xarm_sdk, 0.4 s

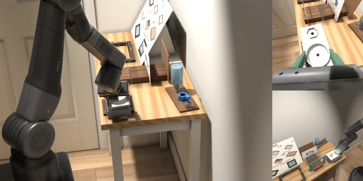R 401 320 77, 25 64 -73, 95 -32 4, 70. Base. Camera 114 -1154 989, 21 83 -51, 96 -27 -5
arm.set_servo_cartesian([401.3, 319.8, 77.1, 176.8, -43.0, 73.4])
arm.set_gripper_position(541)
base.move(0.0, 0.0, 0.0)

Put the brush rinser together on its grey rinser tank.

arm.set_servo_cartesian([397.6, 317.6, 71.0, 176.2, -42.9, 73.4])
arm.set_gripper_position(464)
